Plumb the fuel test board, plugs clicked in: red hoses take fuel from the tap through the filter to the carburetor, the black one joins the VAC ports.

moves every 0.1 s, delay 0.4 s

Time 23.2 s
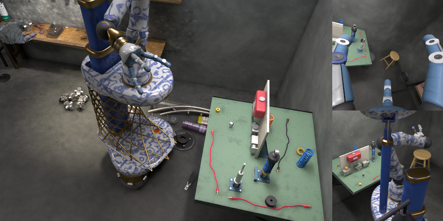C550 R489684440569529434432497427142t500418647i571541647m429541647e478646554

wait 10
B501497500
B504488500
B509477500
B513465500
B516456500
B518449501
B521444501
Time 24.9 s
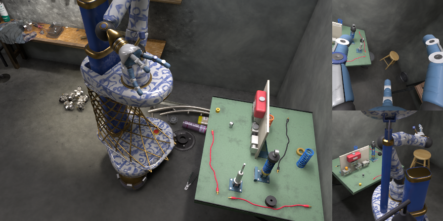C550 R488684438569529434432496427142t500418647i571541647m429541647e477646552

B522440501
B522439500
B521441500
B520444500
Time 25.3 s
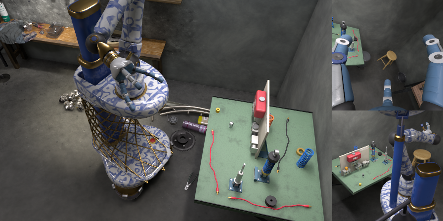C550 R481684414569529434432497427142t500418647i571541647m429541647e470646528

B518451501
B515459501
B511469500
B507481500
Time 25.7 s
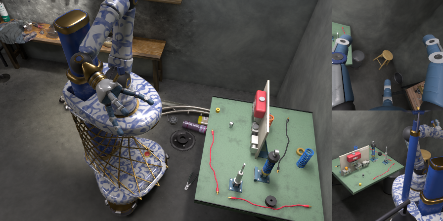C550 R474684391569529434432497427142t500418647i571541647m429541647e463646508

hold
hold
hold
hold
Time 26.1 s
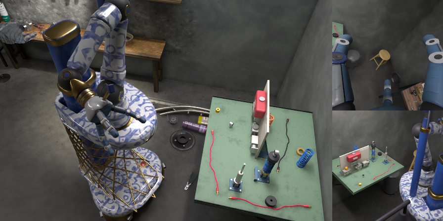C550 R468684374569529434432497427142t500418647i571541647m429541647e458646489

hold
hold
R506504503501497502500t500503500i498499500m502499500
R513509506502493504500t500508500i493496500m507496500
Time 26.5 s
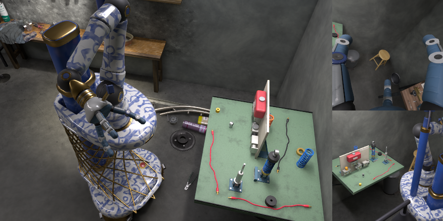C550 R468684374569529434432497427142t500418647i571541647m429541647e457646488

R523516510502488506500t500512500i490494500m510494500e499497494
R531522514503483509500t500511500i491495500m509495500e499496491
R536525516503481510500t500508500i491495500m509495500e496496490
R537525517503480511500t500506500i491495500m509495500
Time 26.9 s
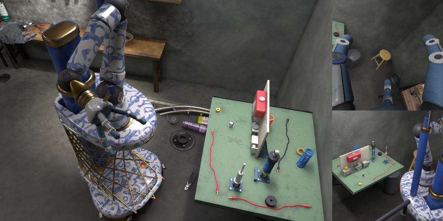C550 R470685375571531436434496425142t500420647i570540647m430540647e457646488

R537526517502480511500t500505500i491495500m509495500
R538526517502479511500t500505500i491495500m509495500
R538526518501479512500t500506500i491495500m509495500
R538526519500480511500t500507500i491495500m509495500
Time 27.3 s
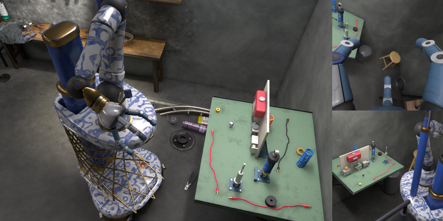C550 R484695381579543456455492411118t500433647i558533647m442533647e456645485

R538527521500482511500t500508500i490494500m510494500
R538528522500483511500t500508500i490494497m510494497
R537528525499483510500t500508500i490494493m510494493e500496483
R536528527499484510500t500508500i490494489m510494489
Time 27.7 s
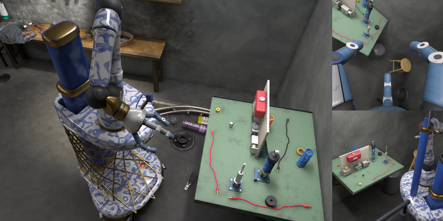C550 R503708391580559485490488401094t500441647i546527647m454527647e451642477

R536529529499486509500t500509499i496498494m504498494
R535529530499488509500t500511493i496498494m504498494
R534529532499490509500t500512489i498499496m502499496
R533529535499492508500t500510491i499499500m501499500
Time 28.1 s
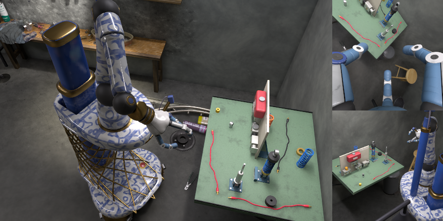C550 R518720401572569501514488402071t500449647i535520643m465520643e450640471

R531530536498492506500t500508499i492495496m508495496
R529530537497492504500t500497503i499499499m501499499
R528529538497493502500t500499499i500500498m500500498
R526528538497493501500t500500494
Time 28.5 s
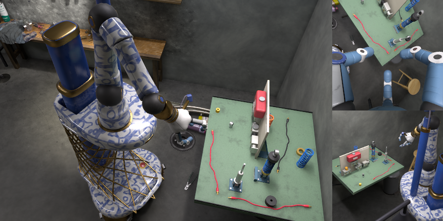C550 R534734417560579513534490406053t500465638i529517635m471517635e450639458

R525529538497493500500
R524529539496493499500
R522529540496494498500
R522530542495494496500
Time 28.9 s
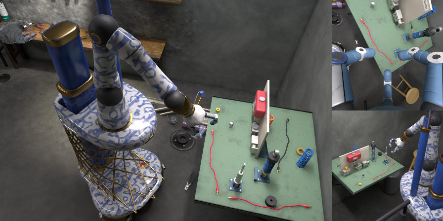C550 R545745432555582516544488411050t500465638i527516634m473516634e452640446

R522530542495493495500
R521530541495493495500
R520529541495494496500e547523502
R518527538496495496500e543523508
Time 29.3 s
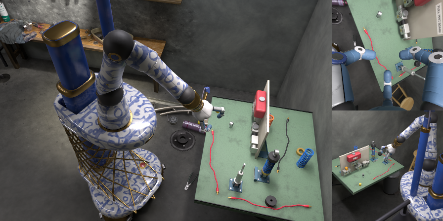C550 R555758450554582517553483417050t500467633i529516634m471516634e465645433

R514521529497496496500
R509514517497497497500
R504506507
hold
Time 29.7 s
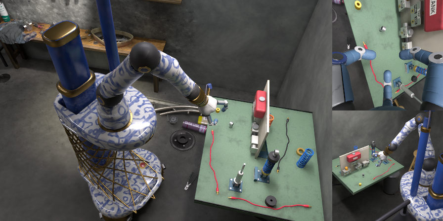C550 R564770468557580517559473424050t500467633i529516634m471516634e484654430

hold
hold
hold
R502502499501498503500t500503500
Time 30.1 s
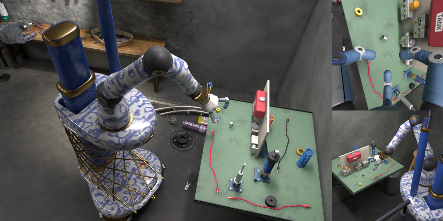C550 R567776474559579516561469427050t500467633i529516634m471516634e494660433

R506505497501496506500t500505499i494497497m506497497
R511507496501493509500t500501499i498499499m502499499
R514509495501490512500t500501499i496498498m504498498
R517510495500490513500t500507496i490494495m510494495
R519511497498491513500t500500501i499500500m501500500
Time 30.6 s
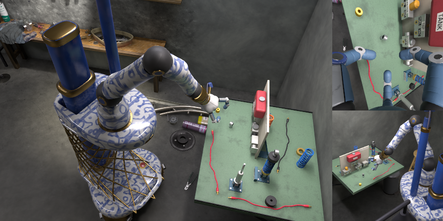C550 R567776474558580517562470428050t500467633i529516634m471516634e494660433

R523515502493492515500t500503499i494496498m506497498
R526520507488493516500t500497502i505503503m495503503
R526524512485496515500
R524528515483499514500
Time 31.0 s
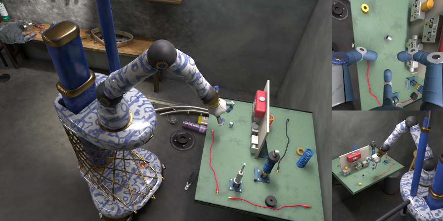C550 R573780473542587525575482436040t500471632i523514631m477514631e499661444

R520531516485501514500
R515533515489502512500
R508529508494502507500
R503522503498501503500
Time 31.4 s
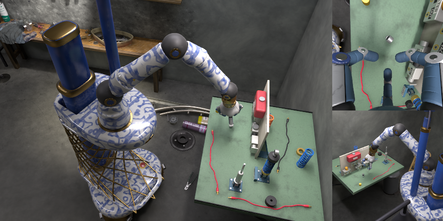C550 R584791476516598513584494447040t500471632i524514632m476514632e513679473

R501512501
R501504500500500500500
hold
hold
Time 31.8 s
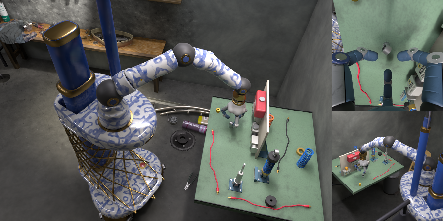C550 R588804481500600500584500446042t500471633i525514633m475515633e520697481

R498503500
R497507501
R497514501
R498519501
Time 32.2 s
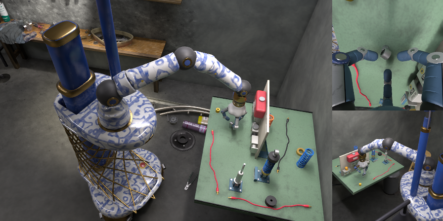C550 R589806481500600500584500446042t500471633i525515633m475515633e520698480

R499522500
R500521500
R499516500
R500510500
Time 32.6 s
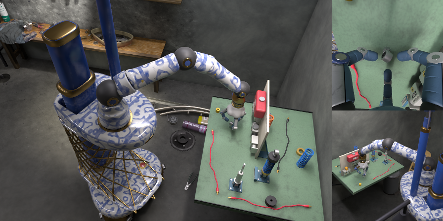C550 R587810482500600500584500446042t500471633i525515633m475515633e521701481

R500505500
hold
hold
R500502500t500506501i497498501m504498500
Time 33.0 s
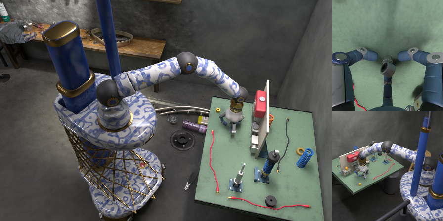C550 R587818482500600500584500446042t500471632i525514632m475515633e522706481

R500500500
Ri497498501
Rt500503501i496498501m504498501
Ri496498500m504498500
Rt500502500i496498500m504498500
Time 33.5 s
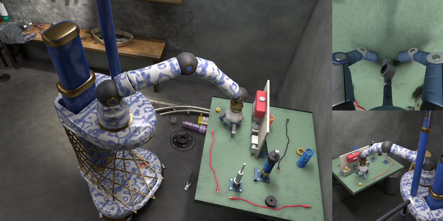C550 R587818482500600500584500446041t500472632i524514632m475514632e522706481

Rt500503500i496498500m504497500
Rt500503500i496498500m504497500
Rt500503500i496498500m504497500
Rt500503500i496498500m504498500
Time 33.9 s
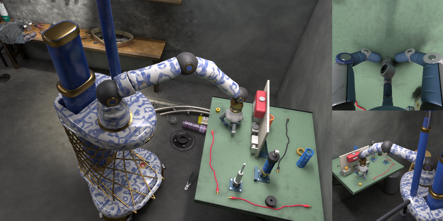C550 R587818482500600500584500446030t500478633i520512632m480512633e522705481

R500500500t500503500i497498500m504498500
Rt500503500i501500500m504498500
Rt500499500i500499500m501499499
R500498500t500501499i497498498m503498497
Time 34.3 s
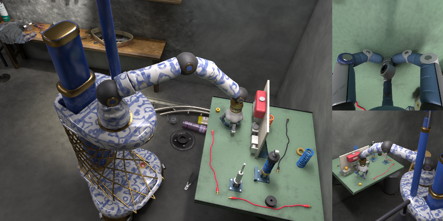C550 R587818482500600500584500446020t500481632i515509632m485508632e522706481

R500496501t500502498i495497497m504498497
R501495506i495498498
R502495510t500502499i497499499m502499499
R502498513
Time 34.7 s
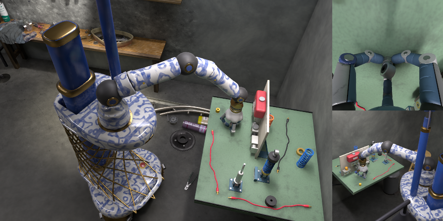C550 R587818482500600500584500446017t500482632i515509632m487507633e522705481

R502500514i497498498m503499499
R502501511t500502499
R501503507i496497497m504498498
R501503503t500503499
